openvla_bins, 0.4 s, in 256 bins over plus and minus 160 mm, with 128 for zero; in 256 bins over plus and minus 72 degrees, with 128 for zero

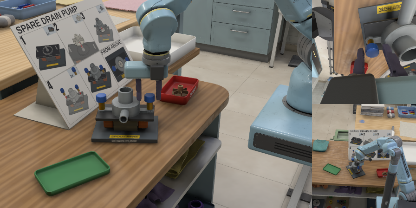R 0 -23 1004, -1 89 46, -100 2 -5, 37. Camera 547, 1 -89 -46

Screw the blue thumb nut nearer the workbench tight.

123 124 135 129 59 92 131
